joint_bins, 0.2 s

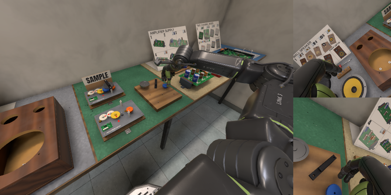R joints 123 79 -118 108 -113 70 -125, 479 -438 70, 0 0 -100, 92 -39 0, 50, tips 15 14 124, 24 79 125, 6 79 125, -10 40 66, -22 39 59. L joints 39 126 15 111 129 -90 26, 248 345 354, 0 0 -100, -100 0 0, 96, tips 15 12 123, 21 -106 124, 4 -106 125, -13 -107 122, -28 -104 102. Torso joints 277. Base. Head -33 42. Camera 89 -46 433, 62 -40 -67, -54 -84 0

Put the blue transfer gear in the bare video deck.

123 129 126 129 124 123 131 133 128 128 128 128 128 128 128 128 128 128 128 128 128 128 128 128 128 128 128 128 128 128 255 128 128 128 128 128 128 128 128 128 128 128 128 128 128 128 128 128 128 128 128 128
